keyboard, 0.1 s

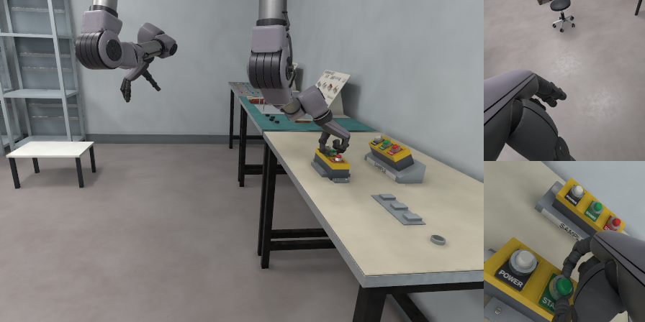R 332 351 1076, 0 100 1, 99 0 12, 13, tips 14 26 108, 23 65 109, 5 43 68, -11 40 60, -27 38 55. L -375 188 1273, 23 92 33, 95 -28 13, 96, tips 15 12 123, 26 -105 124, 5 -106 125, -16 -106 122, -40 -102 103. Base. Camera 1211, 1 34 94, 100 -4 0

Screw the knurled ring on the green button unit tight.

R> a1 e9 x13 middle 0 0 -1 little 0 0 -2
